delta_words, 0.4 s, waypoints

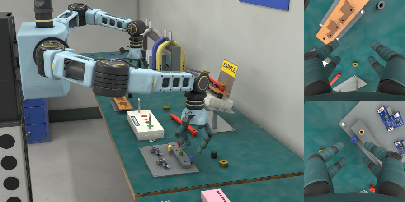R 136 570 1257, 1 100 0, -90 0 44, 36, tips 19 -26 131, 19 26 131, -19 26 131, -19 -26 131. L -71 494 1872, 0 100 -1, 51 1 86, 60, tips 19 38 131, 19 -38 131, -19 -38 131, -19 38 131. Base. Camera 1436, 0 31 95, 100 0 0

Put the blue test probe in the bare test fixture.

R near 1 ccw 1 close 1t500500500i500500500m500500500r500500500 L left 19 down 63 away 96 tipaway 1 ccw 37 close 1t500500500i500500500m500500500r500501500 B500500500
